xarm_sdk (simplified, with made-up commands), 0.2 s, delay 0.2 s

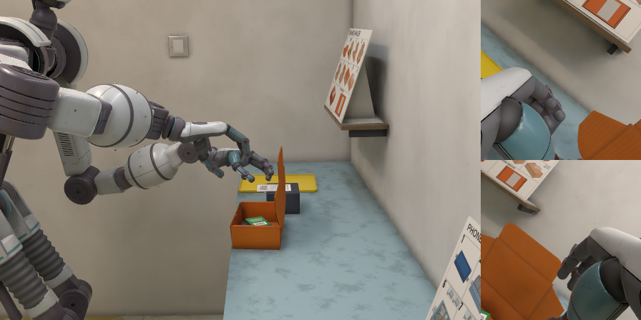R 619 -201 1016, 48 8 -88, 86 16 48, 56, tips 21 21 153, 29 102 154, 6 93 155. L 716 90 899, 56 -71 -43, -78 -62 0, 59, tips 22 -17 153, 30 -98 155, 6 -95 154. Base. Camera 605 -1655 1388, 3 97 -24, 100 -4 -3
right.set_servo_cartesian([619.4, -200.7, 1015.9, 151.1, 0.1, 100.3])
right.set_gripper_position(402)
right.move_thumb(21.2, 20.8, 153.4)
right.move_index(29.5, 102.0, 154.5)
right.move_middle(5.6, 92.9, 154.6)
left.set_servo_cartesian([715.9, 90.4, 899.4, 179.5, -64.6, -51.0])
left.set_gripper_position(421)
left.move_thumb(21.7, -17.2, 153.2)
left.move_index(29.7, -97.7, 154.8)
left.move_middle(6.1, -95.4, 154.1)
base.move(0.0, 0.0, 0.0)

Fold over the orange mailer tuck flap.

right.set_servo_cartesian([676.9, -148.4, 1043.4, 144.5, 0.2, 100.8])
right.set_gripper_position(255)
right.move_thumb(21.2, 27.5, 153.4)
right.move_index(29.4, 83.8, 154.5)
right.move_middle(5.6, 83.8, 154.6)
left.set_servo_cartesian([715.8, 89.9, 900.4, 180.6, -64.4, -52.0])
left.set_gripper_position(327)
left.move_thumb(21.6, -23.6, 153.2)
left.move_index(29.6, -88.5, 154.8)
left.move_middle(6.1, -89.0, 154.1)
base.move(0.0, -0.1, 0.0)
